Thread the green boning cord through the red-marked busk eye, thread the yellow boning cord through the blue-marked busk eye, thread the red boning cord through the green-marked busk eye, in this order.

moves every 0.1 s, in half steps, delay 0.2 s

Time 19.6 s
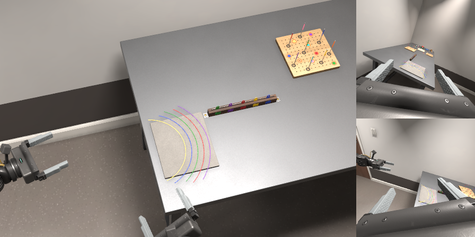C561 R496815365461529588577458548110e572773270 L418857424586507551552490415110e323893359

hold
B505500498
B517500495
B534500489
B548499485
B555499482
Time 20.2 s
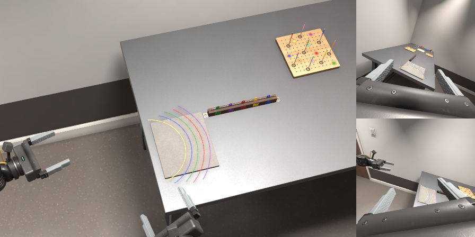C561 R500814368463529588578458547110e576773273 L423857429586506550551490414110e328893366

B555499483
B549499485
B537500488
B521500494
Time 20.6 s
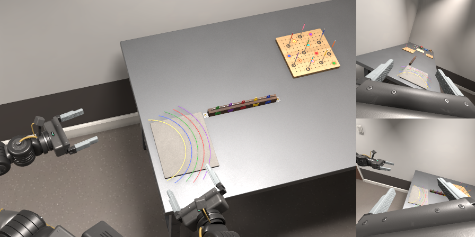C561 R518815385467529590580459543110e587773285 L444858449589507546546490412110e344893390

B510500503
B512500517
B522501536
L501504506 B533502552
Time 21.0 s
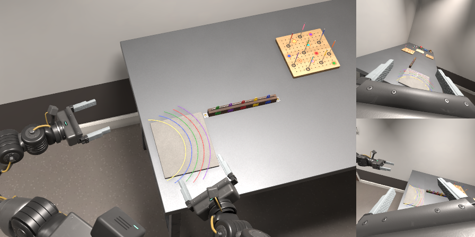C561 R521814390466529590580458543110e591773291 L446857454588507546547490412110e348893395

R504506518 L502508512 B541502563
B545503568
B546503570
R495498495 B543503566
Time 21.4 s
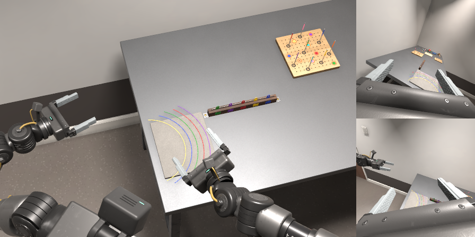C561 R514815415452529583571459556110e600772328 L430858464579507561561490421110e342893388

B537502555
B528501542
R501498496 B517501524
L501496496
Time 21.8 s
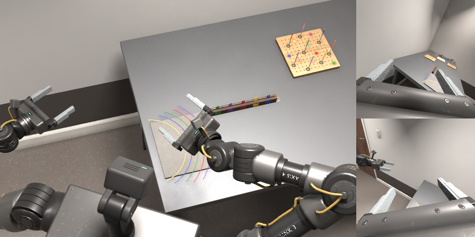C561 R503815436439529574561459567110e602772364 L412858471568507573573489432110e338893382

R503496490 L503494494
hold
hold
hold
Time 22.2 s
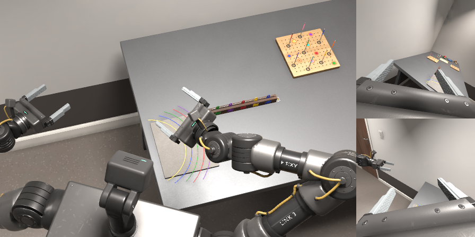C561 R503815436438529573560458568110e603773368 L411857471567507574574490433110e338893382

hold
hold
hold
hold
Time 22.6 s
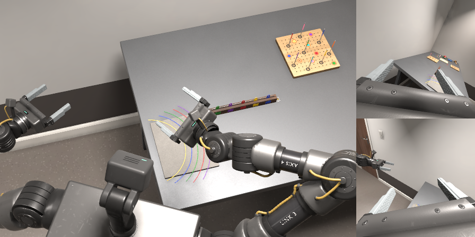C561 R502815437438529573560458568110e603773368 L411857471567507574574490433110e338893382

hold
hold
R517510506496494499500 L515508504501508504460
R534520514492488497460 L532516510499516508460
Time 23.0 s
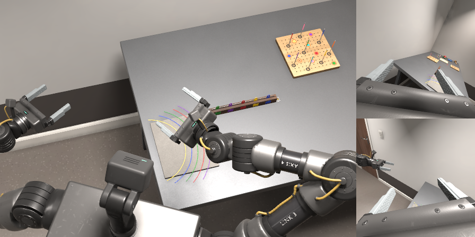C561 R503815437438529573560458568110e603773368 L411857471567507574574490434110e338893382

R560536526488482498460 L553528519500526514460
R575546535485478496460 L568534525498530518500
R584550538481474496460 L572538525499534520460
R584550538481472494460e545568486 L572538523499536520460
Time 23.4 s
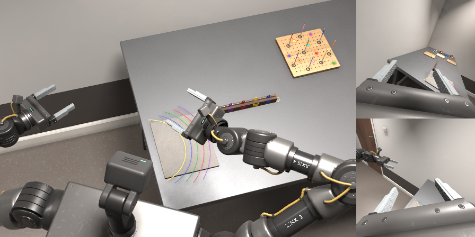C561 R512821441432536564552462577082e614787367 L419862474576513563564495424080e338890390

R584552538481472494460 L570538523499538520500
R586552537481472492473 L570538523499538522500
R588554537479472495500 L570538523499538522500
R588554537479472495500 L570540523499538520500
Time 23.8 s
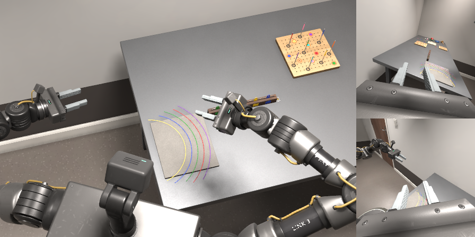C561 R528830448423545545535471589026e621798366 L433869479587524543544502410040e339883407

R586554537479470495500 L570540523499538520500
R584552538479470493500 L570538523499538520500
R584554539479472493500 L572538525499538522500
R584552538481472492500 L572540525499538522500
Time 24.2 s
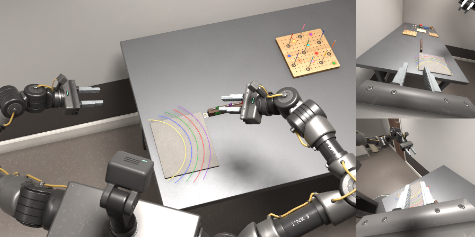C561 R545841456418553523516483597026e620802373 L446877484591537521520506402040e349879426

R581552536481474494500 L574540523499538522500e579452593
R575546533483476494500 L575540520499538522500e578434589
R558538527485480496500 L578542522499536522500e584422586
R543528521489484495500 L586546523499536520500e600418584
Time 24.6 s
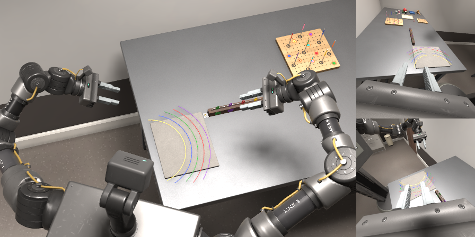C561 R561850463418557502499495600026e612801387 L460885488587550497494506400040e365871445

R524516511 L594552522498532518500e611422574
L600556521500528518500e623428565
L599556517502524516500e634446551
L593552514502520514500e638456536
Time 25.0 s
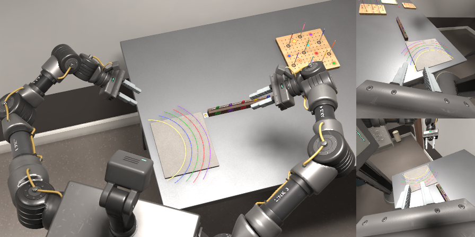C561 R566854465419558493492500600026e606802395 L478894493577559478471502404040e386856459

L578546512499516510500e626462524
L558534511501512508500
L531520506
hold
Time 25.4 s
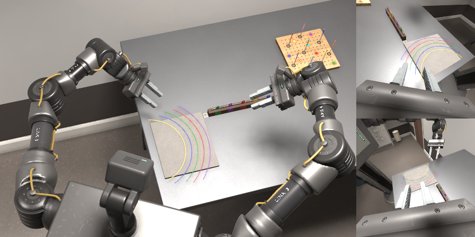C561 R567854465419559493492500600026e606802395 L493903495570565469460500409040e410848465

hold
hold
L500500500
L506508499500500500469
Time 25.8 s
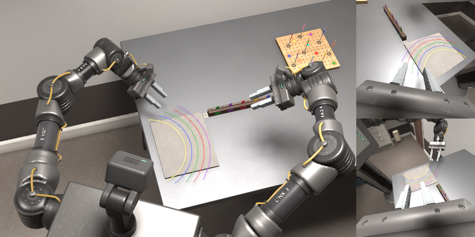C561 R566854465419559494492500600026e606802395 L495904496569565469459500409040e412848465

L512520496
L517532494
L520536495
L520538495
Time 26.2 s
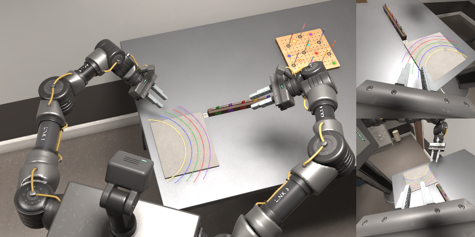C561 R566854465419559494492500600026e606802395 L497907495569565469459500409013e414849465

L522538495
L519540493
L519538493
L517534494500500500500
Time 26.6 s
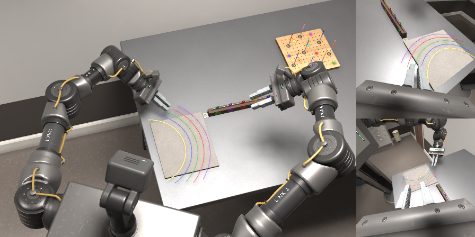C561 R566854465419559494492500600026e606802395 L501915494569565469459500409008e419853464

L513528494
L507520495
hold
hold
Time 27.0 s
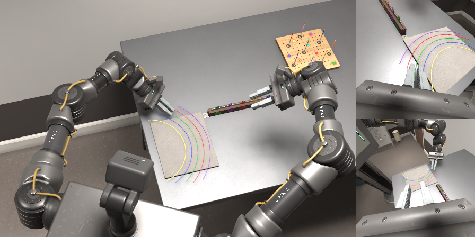C561 R566854465419559494492500600026e606802395 L503920493569565469459500409008e422856463

hold
hold
hold
L500500500500500500492
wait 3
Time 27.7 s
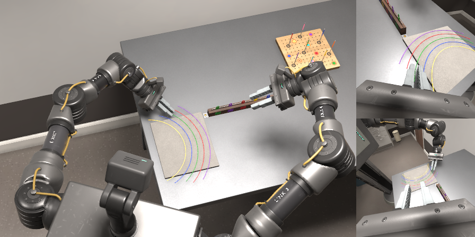C561 R566854465419559494492500600026e606802395 L503921493569565469459500409008e422856463

hold
hold
L500488500
L500468498
L497440492
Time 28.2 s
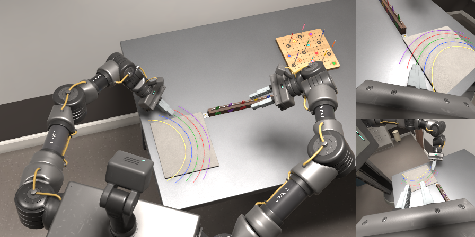C561 R566854465419559494492500600026e606802395 L503921493569565469459500409000e422856463

L494418485
L489402477498500498500
L484392468497500496500
L476394457497502494500
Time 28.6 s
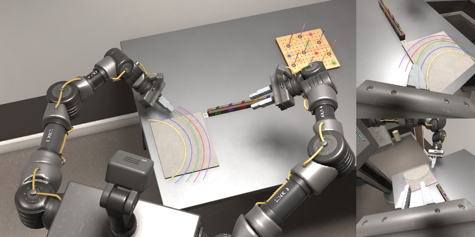C561 R566854465419559494492500600026e606802395 L503909491569565469459500409000e414851464

L471400447497502492500e427494495
L464408438495502493500
L459416431495500493500
L454424423495500493500
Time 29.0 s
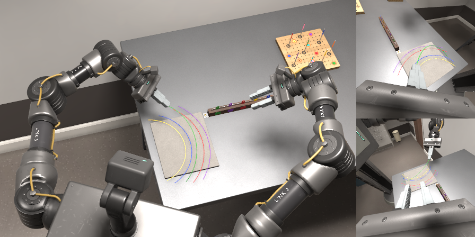C561 R566854465419559494492500600026e606802395 L498889483571562468459500409000e400849464

L449428418495500493500
L449434416495502493500
L449438416495502493500
L458442411495502493500
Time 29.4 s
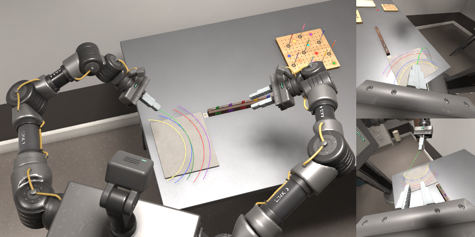C561 R566854465419559493492500600026e606802395 L489874469574559468460500408000e384850460

L471448405495498495500
L506462425497490496500
L554478467498476498500
R494504499 L594492506498468498500
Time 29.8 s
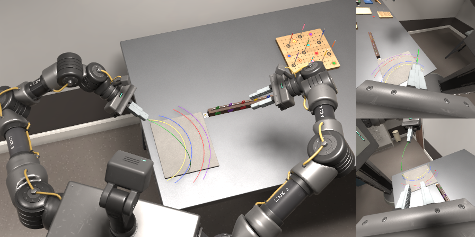C561 R566854465419559493492500600026e606802395 L482864452577555467461500408000e375851456

R482510500499500504500 L613498528498466498500
R466514498499500508500 L614504536500466500500
R449514495499500510500 L612508538500466500500
R439514494499500510500 L610512536500468500500
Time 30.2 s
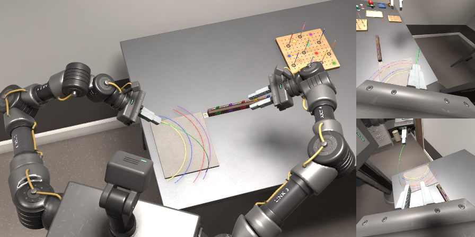C561 R564855465418557493492500600026e607804395 L499862453582554483480500402000e390852461

R432518493498500512500 L607516534500470500500
R433522495498500512500 L597516532502474500500
R437524496500500512500 L580510526502478500500
R447526497 L555504517500484500500
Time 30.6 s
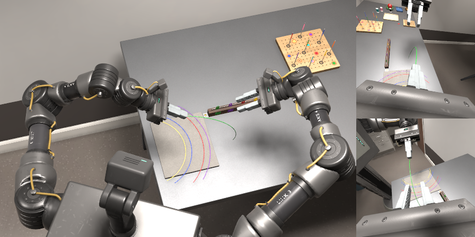C561 R552858464414551493491500600026e609810395 L519864459584554500500499400000e408852464

R457528496501500504500 L527500509
R469528496
R477524497
R486516500
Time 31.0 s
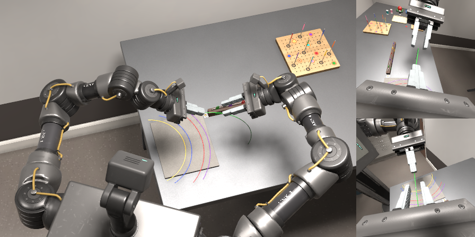C561 R543863463412547492491500600026e610815397 L529865462584554507509500400000e415852464

hold
R498502500
hold
hold
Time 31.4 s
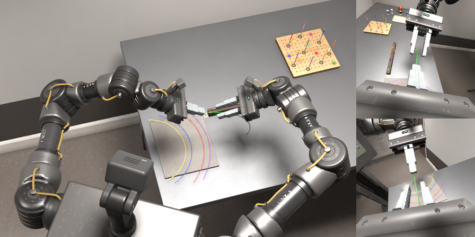C561 R540866463412547492491500600026e609816397 L529865462584554507509500400000e415852464

hold
hold
hold
hold
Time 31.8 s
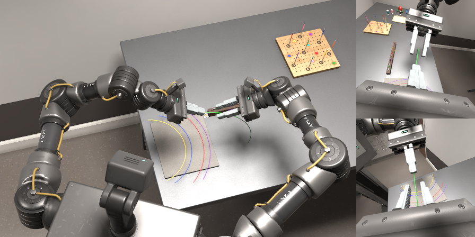C561 R540866463412547492491500600026e609816397 L529865462584554507509500400000e415852464

hold
hold
hold
hold
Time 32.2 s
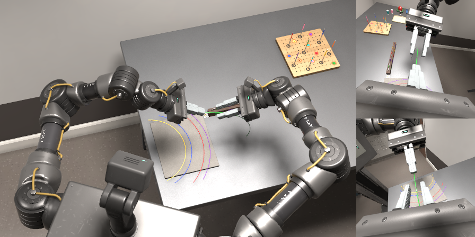C561 R540866463412547492491500600026e609816397 L529865462584554507509500400000e415852464

hold
hold
hold
hold
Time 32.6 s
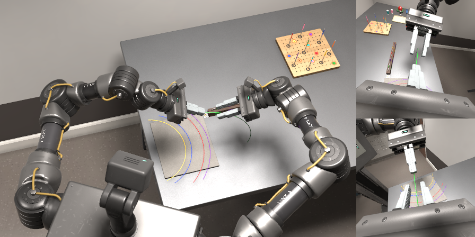C561 R540866463412547492491500600026e609816397 L529865462584554507509500400000e415852464

hold
R500500500500500500474
hold
hold
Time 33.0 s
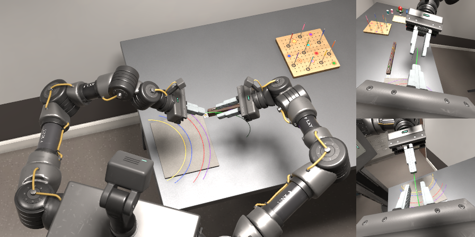C561 R540866463412547492491500600026e609816397 L529865462584554507509500400000e415852464

hold
L500500500500500500513
hold
hold
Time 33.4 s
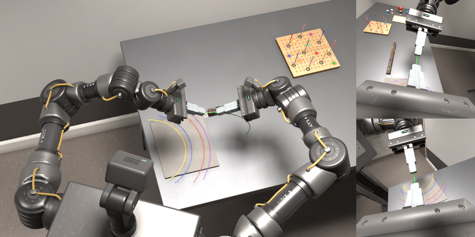C561 R540866463412547492491500600000e609816397 L529865462584554507509500400000e415852464

hold
L496496499500500500527
L480482499
R502498500 L459468497
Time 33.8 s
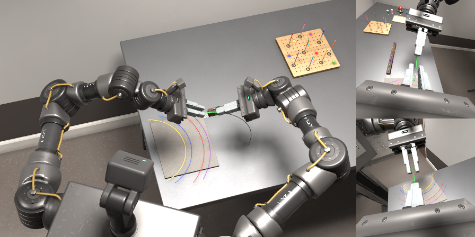C561 R540866463412547492491500600000e609816397 L529865462584554507509500400020e415852464

R519500508500504500500 L433466495500500502500
R541500519500508498500 L412474491501500506500
R569504533499512496500 L400482491499500508500
R586504541501514496500 L402490491499500508500
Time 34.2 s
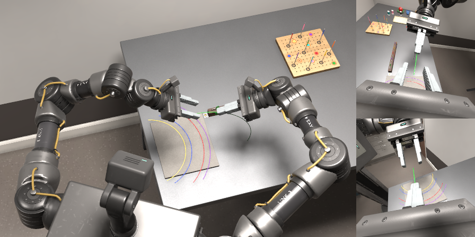C561 R542866464412547494493500600000e610816397 L520860462583555507509500400040e406847465

R603508549501516496500 L414492493499500508500
R608512553499516496500 L435494494
R612514556499518496500 L461496497
R605516551499518494500 L486500498498502502500
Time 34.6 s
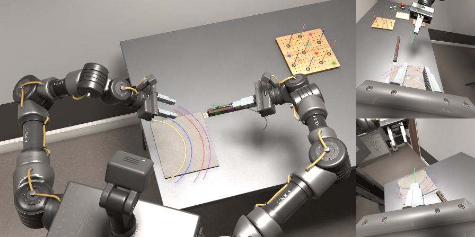C561 R559867472413550502502500600000e609817398 L502858460580559508509500400040e392844463

R586520525499524494500
R556524493499530494500
R514528452499534494500
R478526424499534492500
